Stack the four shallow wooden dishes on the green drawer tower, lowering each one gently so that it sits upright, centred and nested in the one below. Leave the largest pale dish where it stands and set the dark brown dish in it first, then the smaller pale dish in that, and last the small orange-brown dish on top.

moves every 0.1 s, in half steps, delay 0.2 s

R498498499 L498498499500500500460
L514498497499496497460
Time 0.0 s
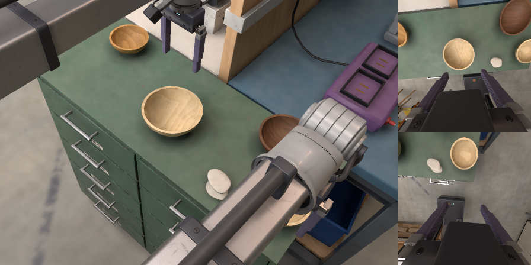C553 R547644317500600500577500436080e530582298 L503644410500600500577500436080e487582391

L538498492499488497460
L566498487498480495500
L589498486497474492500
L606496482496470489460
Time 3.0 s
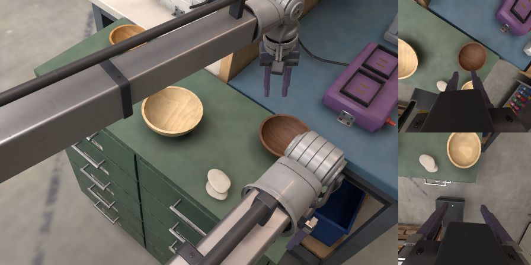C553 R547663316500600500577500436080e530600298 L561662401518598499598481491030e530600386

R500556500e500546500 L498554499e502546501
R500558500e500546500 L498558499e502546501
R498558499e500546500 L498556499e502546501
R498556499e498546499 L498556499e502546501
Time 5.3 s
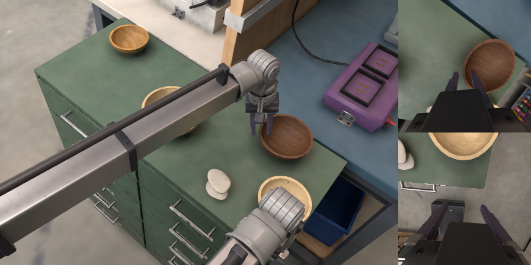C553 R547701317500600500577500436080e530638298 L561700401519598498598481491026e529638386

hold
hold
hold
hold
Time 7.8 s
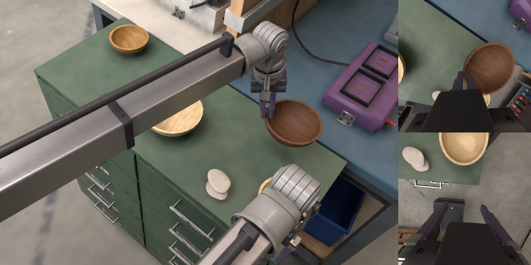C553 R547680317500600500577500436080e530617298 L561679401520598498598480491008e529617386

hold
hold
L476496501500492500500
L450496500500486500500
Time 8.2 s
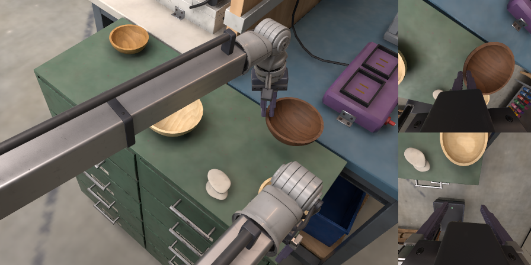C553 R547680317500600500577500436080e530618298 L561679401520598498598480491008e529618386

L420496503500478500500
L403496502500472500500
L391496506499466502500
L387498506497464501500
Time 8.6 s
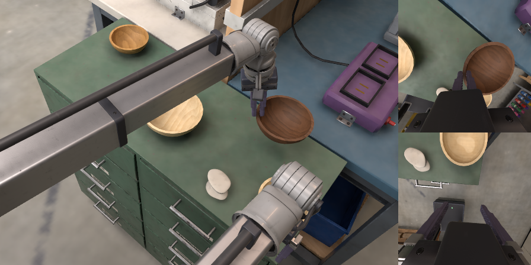C553 R547680317500600500577500436080e530618298 L550679402519598501598481502008e516618384

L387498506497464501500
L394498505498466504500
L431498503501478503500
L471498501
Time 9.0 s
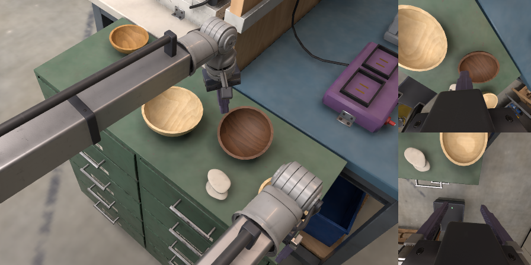C553 R547680317500600500577500436080e530618298 L527679403518598504594482527000e496618382

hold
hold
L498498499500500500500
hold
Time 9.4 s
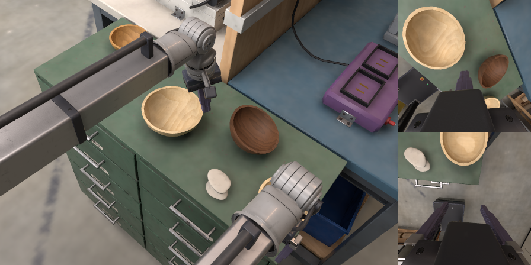C553 R547680317500600500577500436080e530618298 L521679403517598506593482533000e493618382

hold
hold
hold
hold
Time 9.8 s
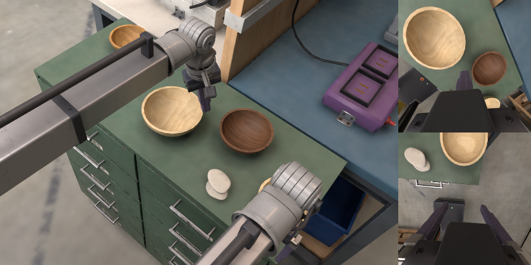C553 R547680317500600500577500436080e530618298 L520679403517598506593482533000e493618382

L524496491501504498530
L548496484501508498500
L561496478501510498500
L556496481501510498500
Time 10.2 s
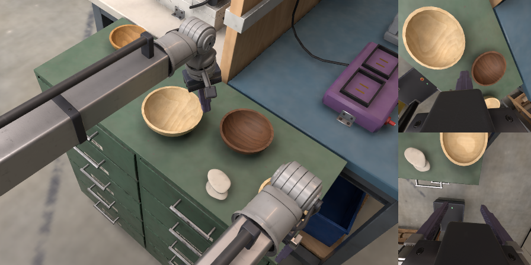C553 R547680317500600500577500436080e530618298 L525679402518598505593481531000e496618380

L539496486501508498500
L521496492
hold
hold
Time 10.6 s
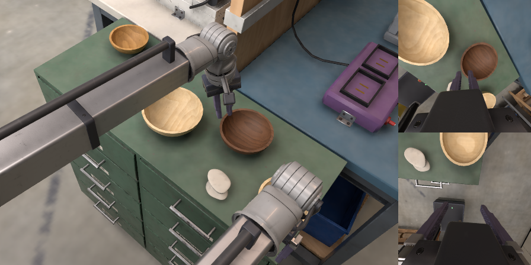C553 R547680317500600500577500436080e530618298 L534679399519598505595481526029e503618379

hold
L498498499
R498506499e500510500 L498506499e500510500
R498522499e500524500 L500522500e501524498
R498542499e500540500 L500540500e503540499
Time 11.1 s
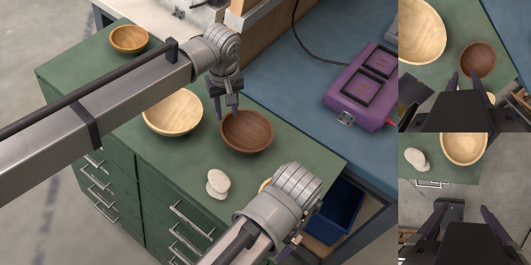C553 R547681317500600500577500436080e530618298 L534679399519598505595480526030e504618379

R500554500e500546500 L500554500e504546500
R500560500e500548500 L498558499e504548500
R498558499e500546500 L498556499e503546499
R498558499e500546500 L498556499e501546498
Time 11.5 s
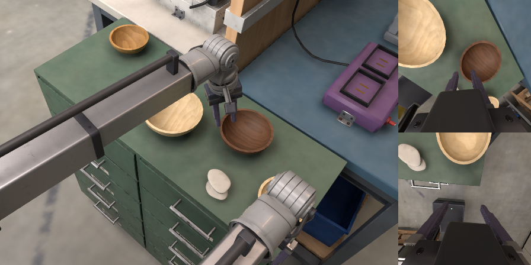C553 R547690317500600500577500436080e530627298 L534689399518598505595481526030e504627379

R498554499e500546500 L498554499e499546497
R500544500e500546500 L498542499e494546498
R498526499e500528500 L498526499e494528498
L498506499
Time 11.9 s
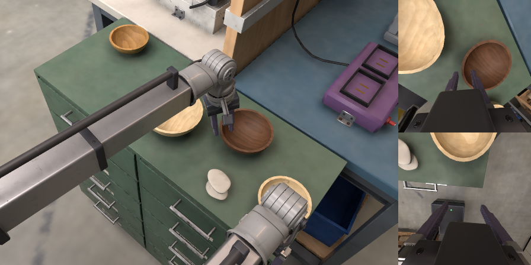C553 R547700317500600500577500436080e530637298 L534699399519598505595481526030e504637379

hold
hold
hold
L500498500500500500470
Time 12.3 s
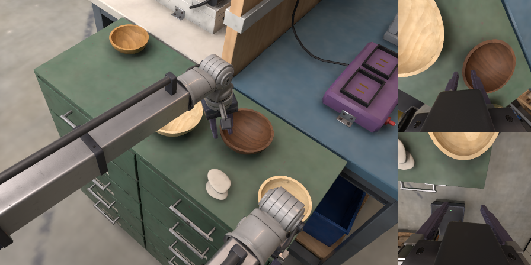C553 R547701317500600500577500436080e530638298 L534700399519598505595480526030e504638379

hold
hold
hold
hold
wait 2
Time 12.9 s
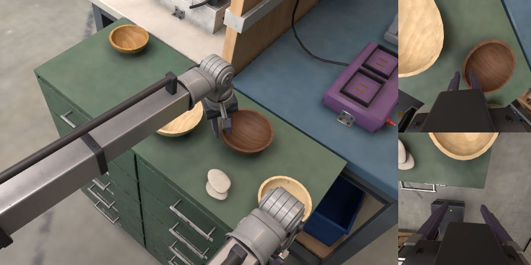C553 R547701317500600500577500436080e530638298 L534700399519598505595480526009e504638379

hold
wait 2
R500494500 L498494499
R500484500e500486500 L498484499e499486497
R499468497e500470500 L499468497e499470497
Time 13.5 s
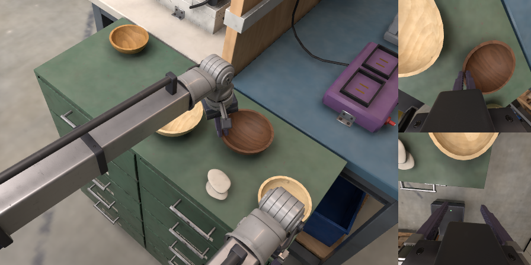C553 R547701317500600500577500436080e530638298 L534700399519598505595481526006e504638379

R499452497e501460498 L499450497e497460497
R498440499e500452500 L498438499e493452497
R498436499e500452500 L498434499e493452497
R498436499e500452500 L498436499e494452498
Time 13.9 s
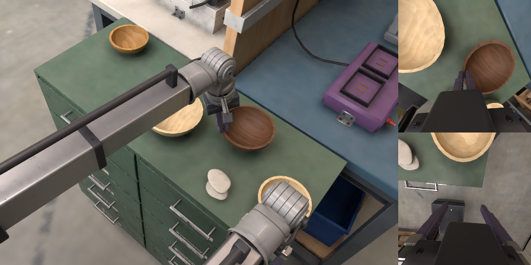C553 R547693317500600500577500436080e530630298 L534692399519598505595480526006e503630379

R498438499e500454500 L500438500e499454497
R498444499e500454500 L500444500e503454499
R498456499e500460500 L498456499e504460500
hold
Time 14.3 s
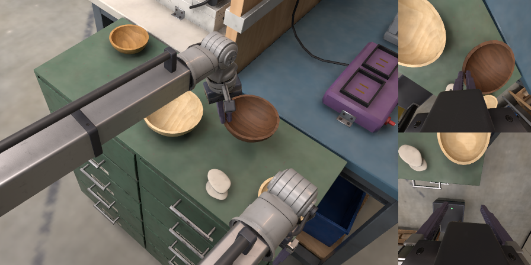C553 R547683317500600500577500436080e530620298 L534682399520598505594480526006e503620379

hold
hold
hold
hold
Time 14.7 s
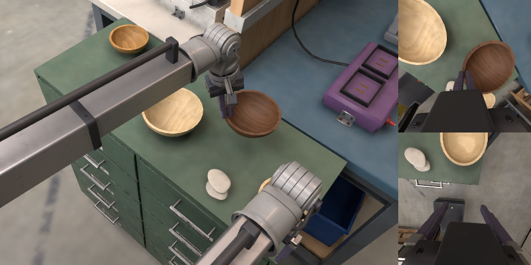C553 R547680317500600500577500436080e530618298 L534679399519598505595481526006e504618379

L480496502500494500500
L457498503500488500500
L431498508499480502500
L415498510499476502500
L406498512497472501500
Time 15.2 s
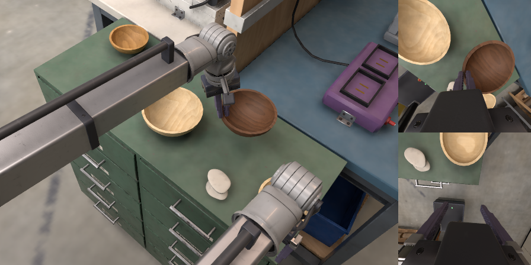C553 R547680317500600500577500436080e530618298 L527679400518598506593481533006e497618378

L401498512497472501500
L401498512499472502500
L403498513498472504500
L412498512498472504500
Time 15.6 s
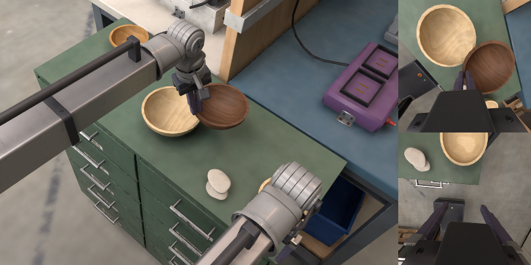C553 R547680317500600500577500436080e530618298 L509679402516599507586483549006e481618378

L420498514499474502500
L435498509499480502500
L451498507499486502500
L470498504500492500500
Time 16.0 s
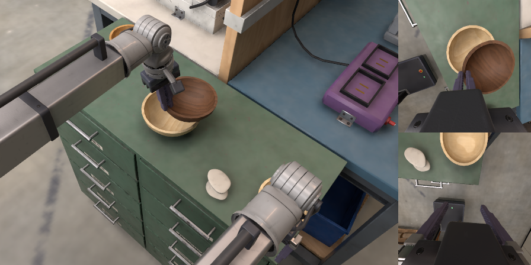C553 R547680317500600500577500436080e530618298 L492680405512599509575485564006e468618379

L484498502500496500500
L494498499500498500500
hold
hold
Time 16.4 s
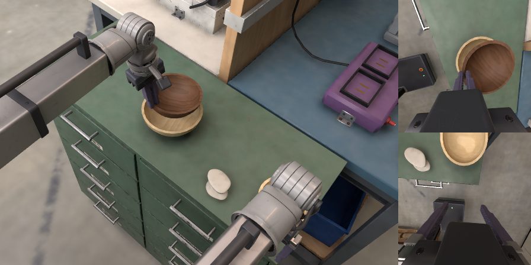C553 R547680317500600500577500436080e530618298 L486680406511599509572486568006e465618379

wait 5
R501502498 L501502498
R501516498e500518500 L501516498e500518500
R500534500e500534500 L500532500e500534500
R498548499e500544500 L500548500e501544503
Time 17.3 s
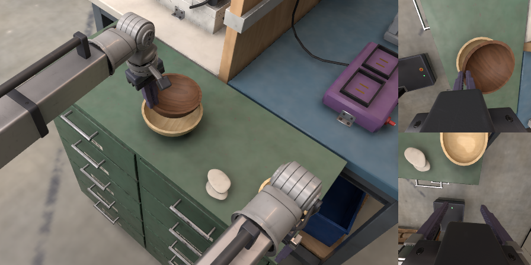C553 R547681317500600500577500436080e530619298 L487680405511599509572486568006e465619379

R498554499e500548500 L500552500e501548503
R498550499e500546500 L499548497e500546500
R500538500e500542500 L499538497e498542499
R500522500e500524500 L498520499e498524499
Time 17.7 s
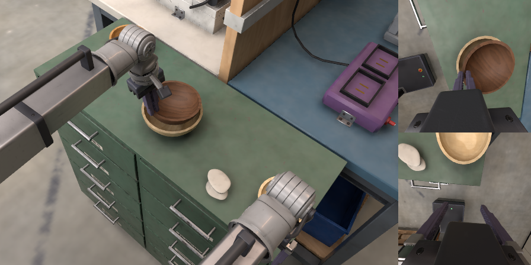C553 R547691317500600500577500436080e530628298 L487691406511599509572486568006e465628380

hold
R499496497
hold
hold
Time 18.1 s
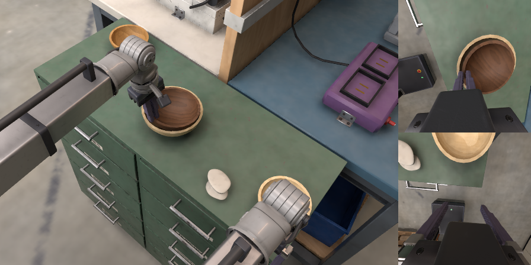C553 R547694317500600500577500436080e530631298 L486694406511599509572486568006e465631379

hold
hold
L497496503
hold
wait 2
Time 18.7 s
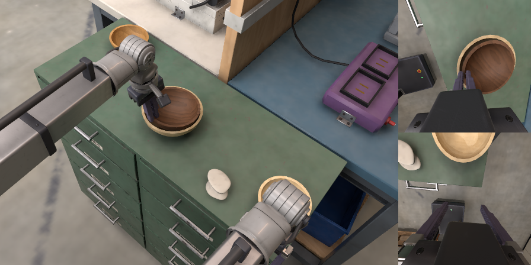C553 R547694317500600500577500436080e530631298 L486694406511599509572486568006e465631380

hold
L501498498
R500502500 L501500498
R500504500 L500504500
R498506499 L498506499
R498506499 L498504499
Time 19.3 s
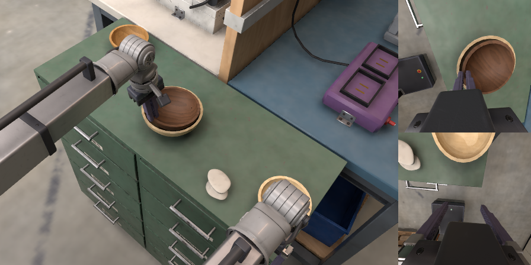C553 R547695317500600500577500436080e530632298 L486694406511599509572486568006e465632380

R498504499 L498504499
R500502500
hold
L501498498
